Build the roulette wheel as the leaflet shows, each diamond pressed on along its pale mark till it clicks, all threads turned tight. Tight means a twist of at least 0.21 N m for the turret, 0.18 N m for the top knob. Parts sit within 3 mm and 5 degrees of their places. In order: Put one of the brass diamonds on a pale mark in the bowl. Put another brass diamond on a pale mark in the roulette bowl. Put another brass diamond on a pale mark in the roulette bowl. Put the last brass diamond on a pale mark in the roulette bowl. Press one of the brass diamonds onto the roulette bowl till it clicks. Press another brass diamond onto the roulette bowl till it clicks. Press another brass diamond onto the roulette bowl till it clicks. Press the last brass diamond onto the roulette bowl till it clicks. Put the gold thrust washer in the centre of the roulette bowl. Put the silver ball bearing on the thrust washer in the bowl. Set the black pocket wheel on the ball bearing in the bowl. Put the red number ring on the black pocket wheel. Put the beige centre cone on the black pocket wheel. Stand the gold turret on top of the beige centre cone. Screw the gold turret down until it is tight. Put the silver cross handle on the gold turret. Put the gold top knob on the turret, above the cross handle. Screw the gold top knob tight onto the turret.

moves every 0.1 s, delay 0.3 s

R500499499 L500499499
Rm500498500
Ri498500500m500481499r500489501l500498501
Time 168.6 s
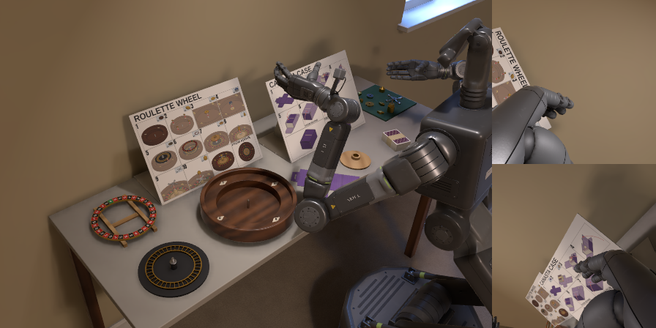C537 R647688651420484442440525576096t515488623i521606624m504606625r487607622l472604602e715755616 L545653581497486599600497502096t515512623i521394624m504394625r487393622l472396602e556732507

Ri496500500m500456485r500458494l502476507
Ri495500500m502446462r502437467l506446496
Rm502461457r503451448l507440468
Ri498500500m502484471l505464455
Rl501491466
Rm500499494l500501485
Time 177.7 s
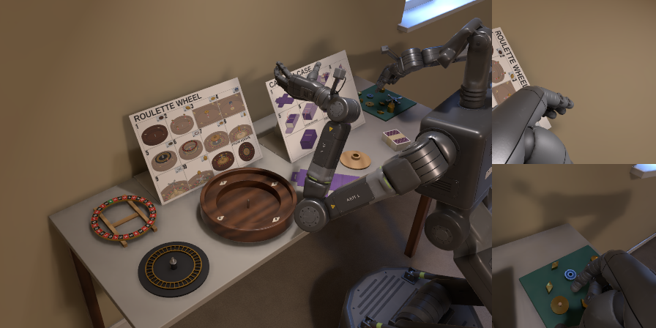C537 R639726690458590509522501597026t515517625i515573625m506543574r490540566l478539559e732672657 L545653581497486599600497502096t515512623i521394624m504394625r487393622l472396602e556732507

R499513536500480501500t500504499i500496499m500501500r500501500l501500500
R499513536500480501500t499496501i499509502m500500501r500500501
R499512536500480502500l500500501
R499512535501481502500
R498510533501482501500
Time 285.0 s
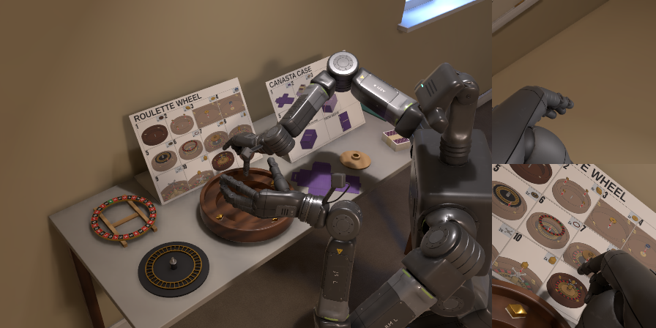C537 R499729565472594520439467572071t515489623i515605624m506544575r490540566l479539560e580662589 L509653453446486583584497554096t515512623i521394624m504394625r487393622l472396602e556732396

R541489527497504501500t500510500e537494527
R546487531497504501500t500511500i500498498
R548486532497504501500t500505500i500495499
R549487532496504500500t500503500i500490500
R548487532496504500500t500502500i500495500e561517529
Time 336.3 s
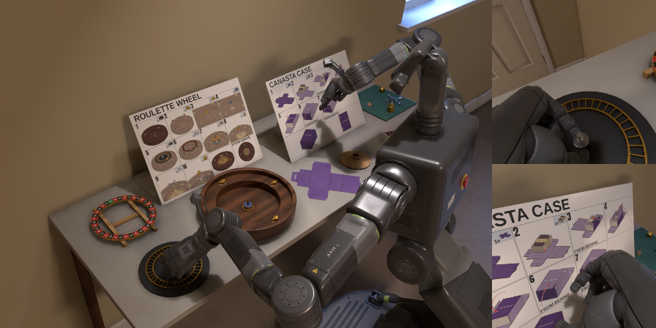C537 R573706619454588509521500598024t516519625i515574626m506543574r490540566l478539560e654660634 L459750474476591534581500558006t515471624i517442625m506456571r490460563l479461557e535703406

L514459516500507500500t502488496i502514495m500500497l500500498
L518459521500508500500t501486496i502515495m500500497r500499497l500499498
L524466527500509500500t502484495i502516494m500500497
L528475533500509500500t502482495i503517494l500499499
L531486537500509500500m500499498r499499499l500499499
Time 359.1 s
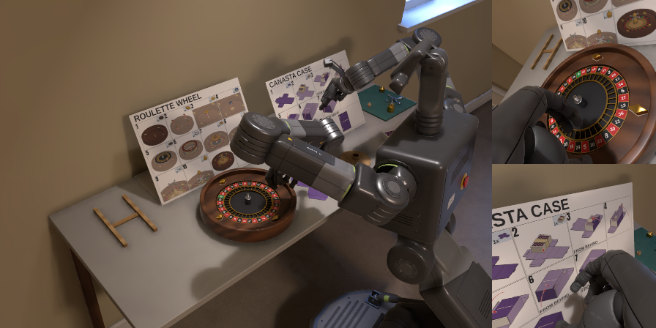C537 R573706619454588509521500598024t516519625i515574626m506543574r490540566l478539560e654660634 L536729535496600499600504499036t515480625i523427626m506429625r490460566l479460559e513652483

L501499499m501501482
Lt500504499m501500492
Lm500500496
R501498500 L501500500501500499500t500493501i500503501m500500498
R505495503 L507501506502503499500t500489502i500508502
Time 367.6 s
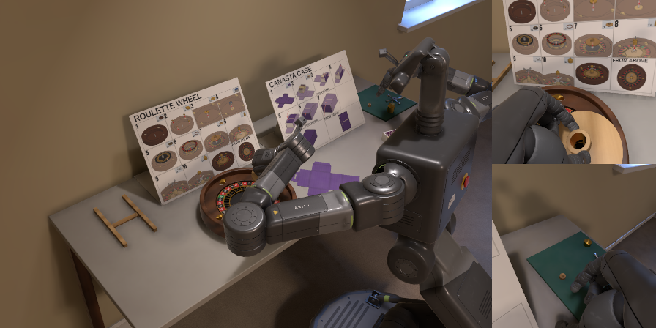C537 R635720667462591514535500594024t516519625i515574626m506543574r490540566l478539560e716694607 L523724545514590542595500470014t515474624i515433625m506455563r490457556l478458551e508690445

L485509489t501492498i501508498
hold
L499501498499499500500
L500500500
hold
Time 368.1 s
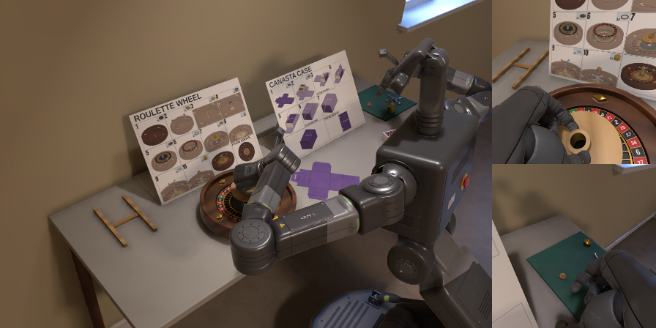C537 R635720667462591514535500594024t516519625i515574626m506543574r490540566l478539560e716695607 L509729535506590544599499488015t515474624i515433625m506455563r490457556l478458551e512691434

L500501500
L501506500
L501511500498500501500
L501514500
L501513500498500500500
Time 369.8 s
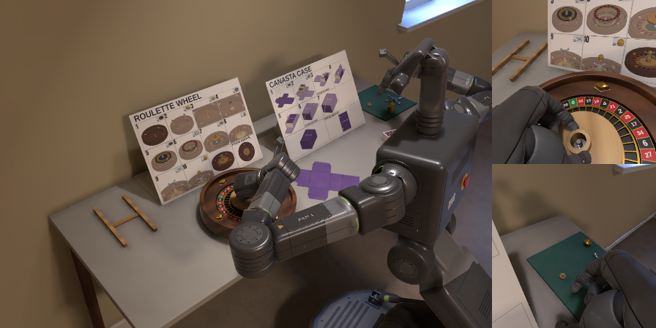C537 R635720667462591514535500594024t516519625i515574626m506543574r490540566l478539560e716695607 L509737535505591541599500489015t516474624i515433625m506455563r490457556l478458551e512695436

L500510499
hold
L500502500
Lt500490498i501509498
Lt500491498i501508498
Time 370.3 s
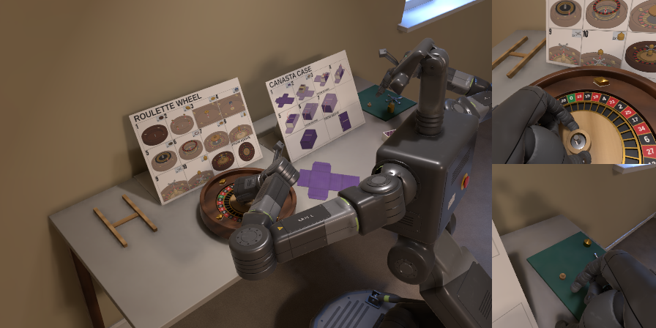C537 R635720667462591514535500594024t516519625i515574626m506543574r490540566l478539560e716695607 L509742535505591541599500489015t516474624i515433625m506455564r490457556l478458551e512697436

Lt500490498i501510498
Lt500495499i500505499
Lt501500500i501500500
Lt500501500i500499500
Lt500502500i500498500
Lt500502500i500498500
Lt500503500i500497500
Lt500509500i500491500m500501504r500502503l501502502
Lt500510500i500490500m500501507r500503504l501503503
Lt500505500i500491500m500501507r500502506l500502505
Li500498500m500500505l500501504
Li500502500m500500503
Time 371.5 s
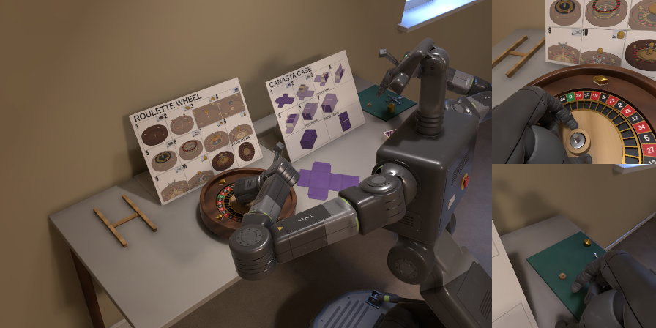C537 R635720667462591514535500594024t516519625i515574626m506543574r490540566l478539560e716695607 L509742535505591541599500489023t516479625i515427625m506456565r490458557l478459552e512697436

L499498499t499499500m500500502r500500502l501500502
L499494499r500500502
L499487498m500500501r500500502l500500502
L499483493r500500502
L498483485
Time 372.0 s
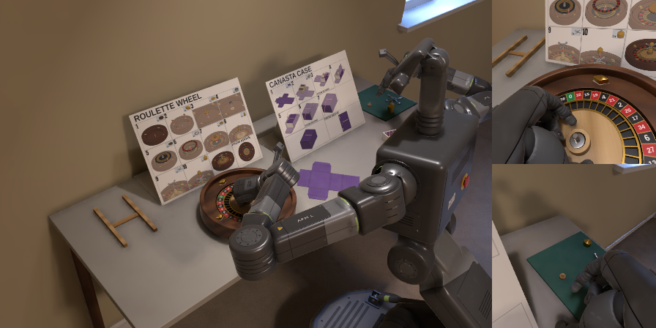C537 R635720667462591514535500594024t516519625i515574626m506543574r490540566l478539560e716695607 L509742535505591541599500489030t516484624i515422625m506457573r490460563l479461557e512697436

L498486481
L498489482
L498493487
hold
hold
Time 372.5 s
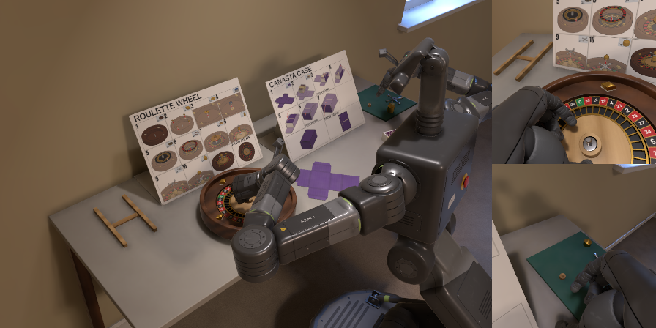C537 R635720667462591514535500594024t516519625i515574626m506543574r490540566l478539560e716695607 L509736531505591541599500489029t515484624i515422625m506457574r490460566l478461559e514693431

hold
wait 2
Rt499499500i500502500m500500501
Rt499492501i501510501m500501511
Rt499481501i502518501m499512532
Rt500474499i506525499m498541546
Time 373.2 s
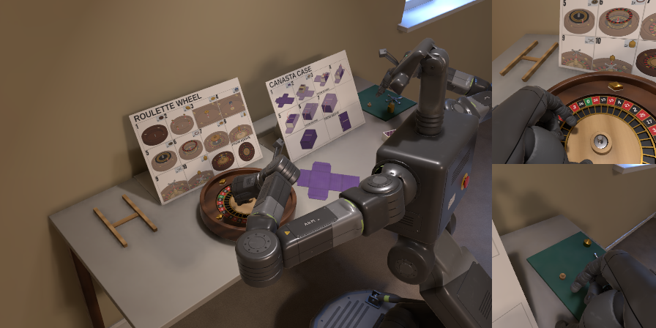C537 R635720667462591514535500594024t516519625i515574626m506543574r490540566l478539560e716695607 L508734527505591541599500489029t515484624i515422625m506457574r490460566l478461559e515692427

Rt501477498i506519498m501555536
Ri506512498m502544515
Rm502526502
Rt500499500
hold
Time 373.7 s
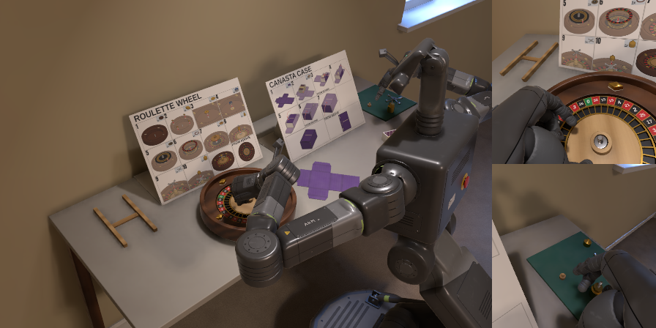C537 R635720667462591514535500594091t515490624i522603625m505590626r490540566l478539560e716695607 L508734527505591541599500489029t515484624i515422625m506457574r490460566l478461559e515692427

hold
R505502504500498497500t500508502i500494501m500495500 L496494494500499500500
R512505509500495495500t500511502i500489501m500489500 L491489487500497500500
R520509515499492492500t500511501i500490500m500489500 L482487475500493500500
R525511518498490490500t499510500i500494499m500489500 L476490464500489500500
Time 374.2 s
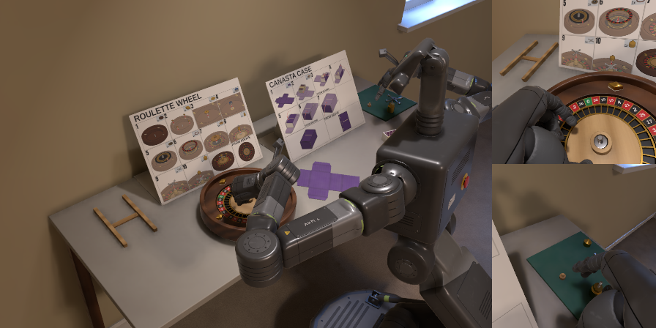C537 R635720667462591514535500594096t515488623i524604625m506606626r490540566l478539560e716695607 L508734527505591541599500489029t515484624i515422625m506457574r490460566l478461559e515692427

R529513521498489487500t499509499i500493499m500489500e503502495 L470492456500487500500
R530514522498488486500t500509500i500490500m500488500 L468492453500487500500
R530514523498487486500t500510500i500490500m500488500 L467492453500487500500
R530515523498487486500t500501500i500499500m500500499 L467492453500486500500
R528514522498488487500t500504499i500499499m500498499r500500499l500500499 L467493453500486500500
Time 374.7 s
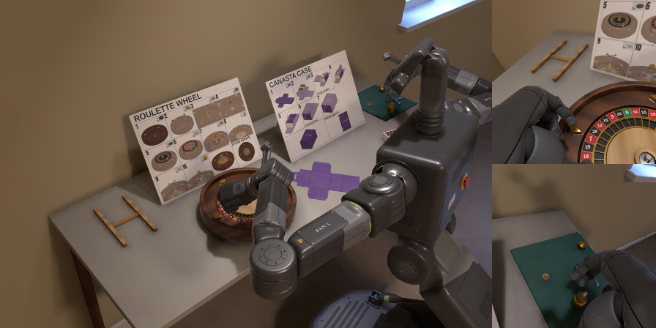C537 R647725675476597507520498598066t515506625i524588626m506588626r490540566l478539560e718695604 L498729512499591541600500504029t515484624i515422625m506457574r490460566l478461559e522688416

R525512520499490489500t500499500i500498500m500497500r499500500e499497502 L467492453499486500500
R519509515499492491500t500504500i500495500e499501501 L467492454500486500500
R513506510500495494500t500505500i500495500m500496500r500500501l501500500 L467492454500486500500
R506503505500497496500 L467492453500487500500
Rt500502500m500498500 L467493454499487500500e513498490
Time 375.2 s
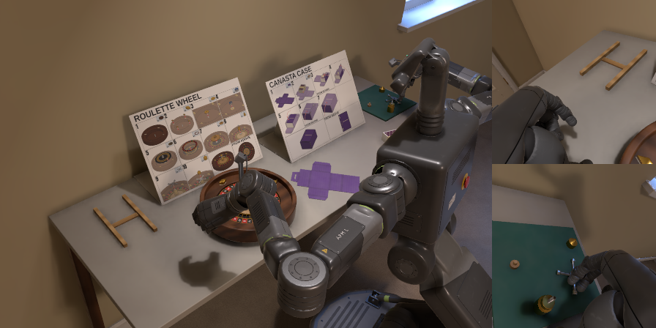C537 R661732686495600501500499600053t515512624i524581625m506579625r490540566l478539559e718693604 L482725489489591539596500526029t515484624i515422625m506457574r490460566l478461559e535682402

Rt500506499i500496499m500496499r500500498l500501499 L469493456499487500500e510500493
R499499500t500501500i500499500m500499500r500500499l500501500 L472494461500488500500
Rm500501500r500500501l500500501 L478495470500491500500
Rr500500501 L485497479500494500500
Ri500501500 L492498489
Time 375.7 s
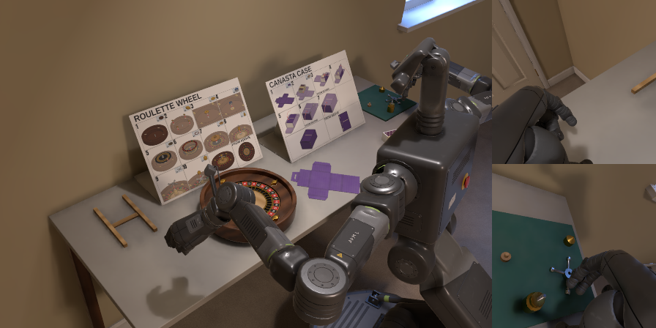C537 R664734688500600500496500600040t515519624i524575625m506574625r490540565l479539559e718693605 L467722467481591536588500547029t515484624i515422625m506457574r490460566l478461559e543680397

L496499496
hold
L499500501500499500500
hold
hold
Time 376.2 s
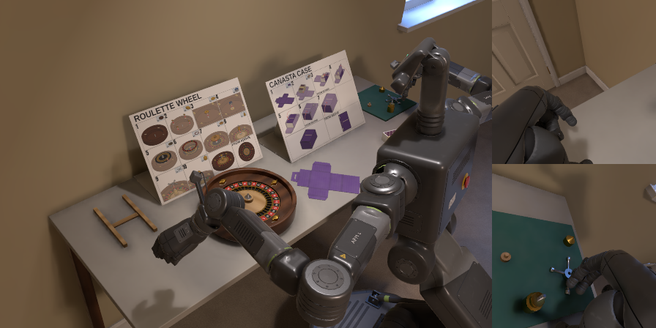C537 R664734688500600501496499600043t515518624i524576625m506576625r490540566l479539560e718693605 L461720459479591535585499553029t515484624i515422625m506457574r490460566l478461559e544680396

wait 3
R499500501 L499500502
R499500502
hold
hold
L500500500
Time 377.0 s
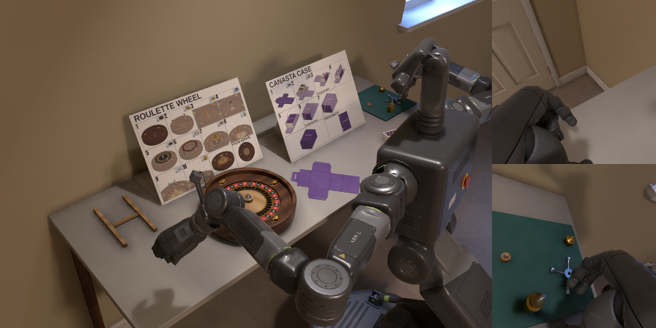C537 R664734688500600501496499600043t515518624i524576625m506576625r490540566l479539560e718693605 L461720460478591535584499554029t515484624i515422625m506457574r490460566l478461559e544680396

hold
R497503500
R493510499
R487518499
R484523499
R483524500
R487522500
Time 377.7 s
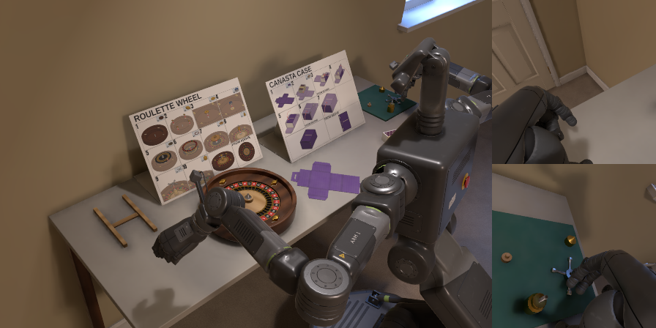C537 R663735688500600501496500600043t515518624i524576625m506576625r490540566l479539560e718692605 L461721460478591535584499554029t515484624i515422625m506457574r490460566l478461559e544680396

R491517500500500501500
R496514499e498501502
R499509500e499504500
R500504500
hold
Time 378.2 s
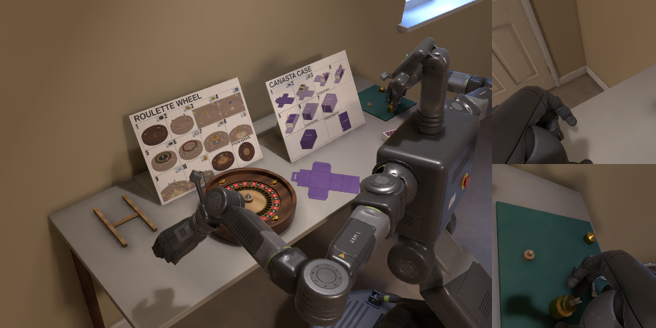C537 R656746688500600500496500600043t515518624i524576625m506576625r490540566l479539560e715690609 L461721460478591535584499554029t515484624i515422625m506457574r490460566l478461559e544680396

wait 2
Rt500503500i500498500m500498500
Rt500505500i500495500m500496500
Rt500505500m500496500
Rt500504500i500495500m500496500
Rt500504500i500496500m500496500
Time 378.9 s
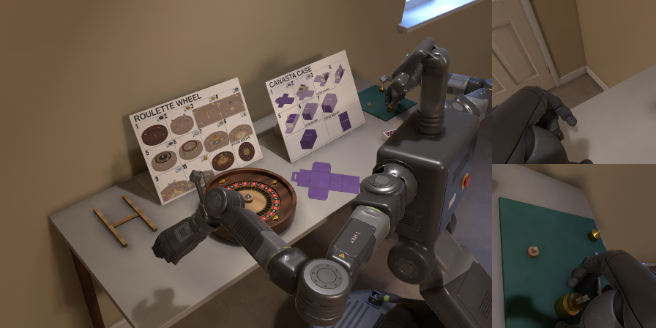C537 R656749688499600500496499600042t515518624i524576625m506576625r490540566l479539560e715691609 L461721460478591535584499554029t515484624i515422625m506457574r490460566l478461559e544680396

Rt500504500i500496500m500496500
Rt500504500i500496500m500496500
Rt500504500i500496500m500496500
Rt500504500i500496500m500496500
Rt500499500i499500500m500496500
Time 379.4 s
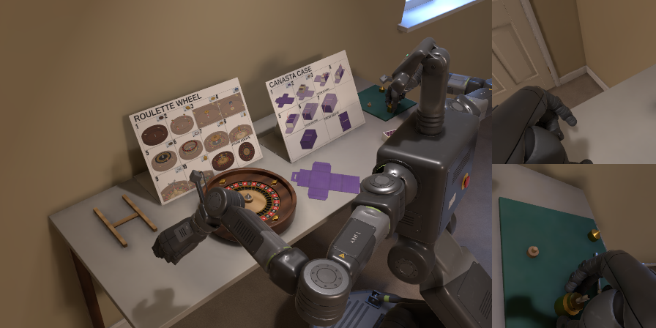C537 R656749688499600500496500600028t515525624i524568625m506569625r490540566l479539560e715691609 L461721460478591535584499554029t515484624i515422625m506457574r490460566l478461559e544680396

Rt500504499i500499500m500499500l500500499
Rt501509498i499497499m500498499r500500497l500500498
R499498500t501514496i499494498m500497498l501500497
R497491498t501512497m500496498r500500497
R493483495500498500500m500495498r500500497l501501497
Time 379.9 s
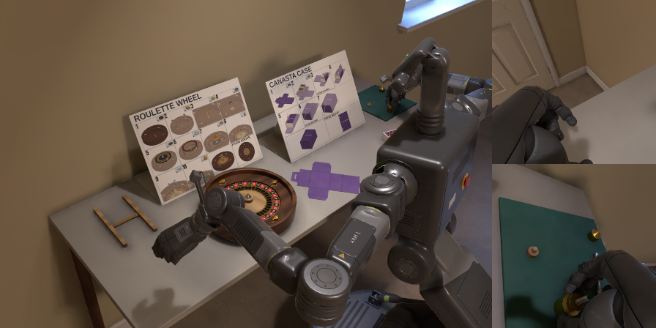C537 R656749688499600500496500600023t515527625i524566626m506565625r490540566l479539559e715691609 L461721460478591535584499554029t515484624i515422625m506457574r490460566l478461559e544680396

R484479485500495500500i500493498m500494498r500500497
R474480474500491500500r500500497l500500498
R464484464500490499500i499494499r500500497l500500498e500501500
R459489459499490499500e497500504
R457494458499490500500r500501497l500501498e494499507
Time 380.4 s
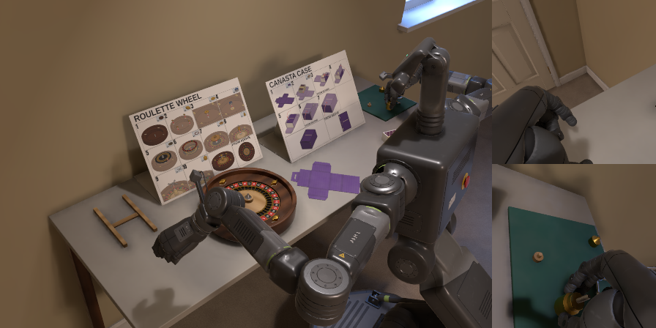C537 R653743684499600500492500600021t515529624i524565625m507565625r490540561l479540555e715691608 L461720460478591535584500554029t515484624i515422625m506457574r490460566l478461559e544680396

R457495458500490500500e493495509
R458496457500490500500e490494512
R457495457499489500500r499501499l500501499e486492516
R458496457499489500500e482490519
R457496457499489500500e477489521
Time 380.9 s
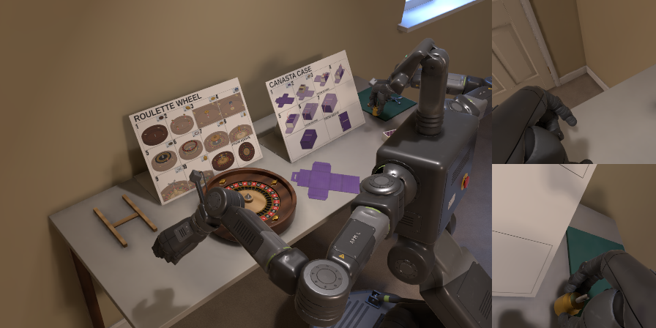C537 R633739664500600501475499597021t515529624i523565626m507565625r490541557l479541552e714691610 L461720460478591535584499554029t515484624i515422625m506457574r490460566l478461559e544680396

R458495458500490500500r500502499
R457495458500489500500
R457495458500489500500
R457496457499489500500
R458495458499490500500
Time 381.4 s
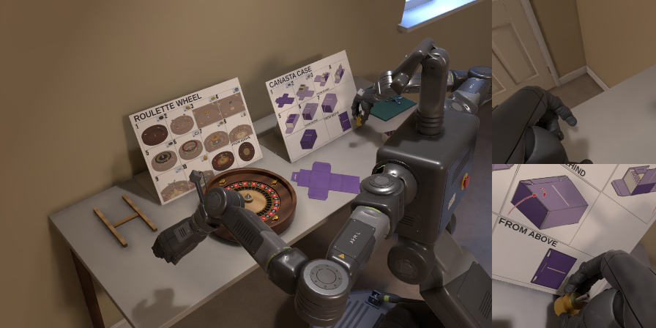C537 R613737643500600500459500591021t515529624i523565626m507565625r490543556l478542551e704686619 L461721460478591535584499554029t515484624i515422625m506457574r490460566l478461559e544680396

R459496457499489500500e445481522
R458495457500489501500e442480519
R458495458500489501500e438479514
R458495457499489500500
R458495458499489500500
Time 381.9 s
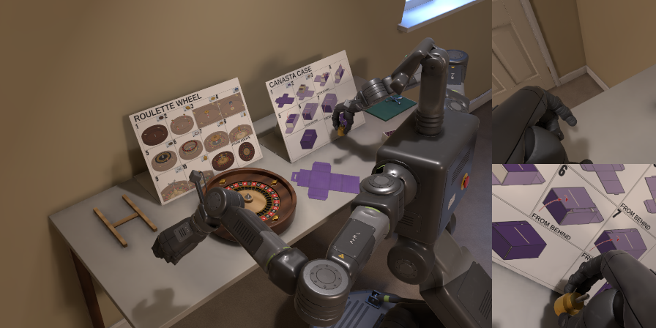C537 R592735622500600500443500582021t515529624i523565626m507565625r490543556l478542551e682677632 L461721460478591535584499554029t515484624i515422625m506457574r490460566l478461559e544680396

R458495457500489500500
R459495458500490501500e437487495
R459495458500490500500
R459495458499489500500
R459495457499489500500
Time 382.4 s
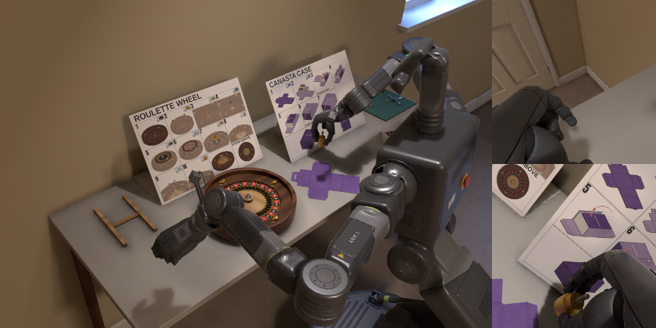C537 R572733601500600500429500570021t515529624i523565626m507565625r490543556l478542551e650669636 L461721460479591535584499554029t515484624i515422625m506457574r490460566l478461559e544679396

R459495457500489501500
R459494457500489501500
R459495457500489501500e452497474
R459495458499489501500e456497472
R459495458500490501500e458497470
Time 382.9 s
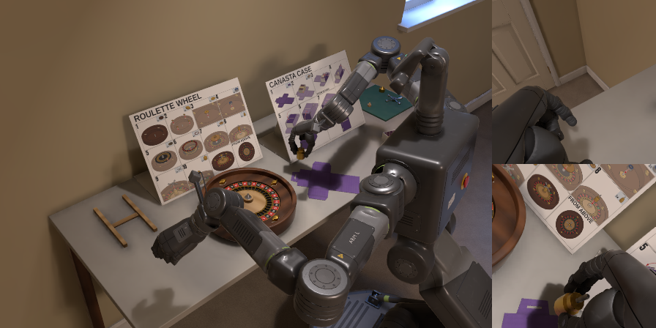C537 R551732580501600500417500556021t515529624i523565626m507565625r490543556l478542551e622665629 L461721460479591535584499554029t515484624i515422625m506457574r490460566l478461559e544679396

R459494458500489501500
R460494457500489500500
R460494457499489500500
R460494458499490501500
R461495460500490501500
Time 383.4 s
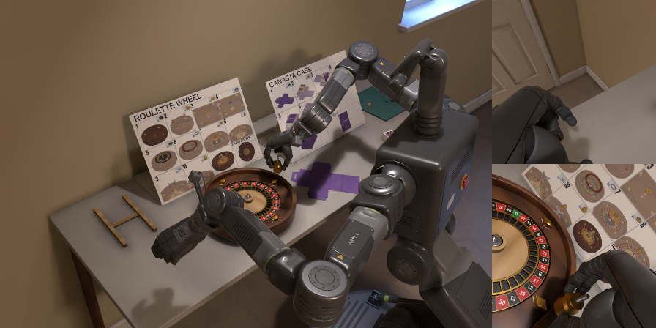C537 R531730559501600500409500540021t515529624i523565626m507565625r490543556l478542551e600664615 L461721460479591535584499554029t515484624i515422625m506457574r490460566l478461559e544680396

R465497463500491501500e473519467
R474500472500493501500e479528475
R483505482500495501500e486530484
R492503492e494519493
Re497507496
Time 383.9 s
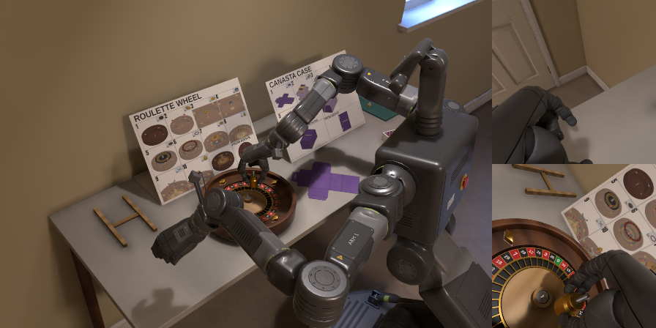C537 R512729539501600500403501525021t515529624i523565626m507565625r490543556l478542551e585668598 L461721460479591535584499554029t515484624i515422625m506457574r490460566l478461559e544680396

hold
hold
hold
hold
hold
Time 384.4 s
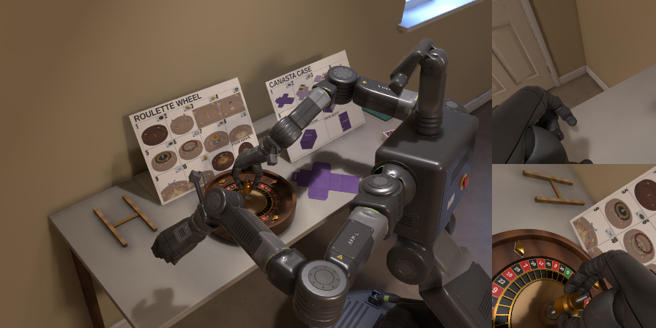C537 R509730535500600500402500522021t515529624i523565626m507565625r490543556l478542551e582675594 L461721460479591535584499554029t515484624i515422625m506457574r490460566l478461559e544680396

R503498501
hold
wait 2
R503502500499499501500e501507503
R504506500498499502500e501514504
R503508500498500502500e501517504
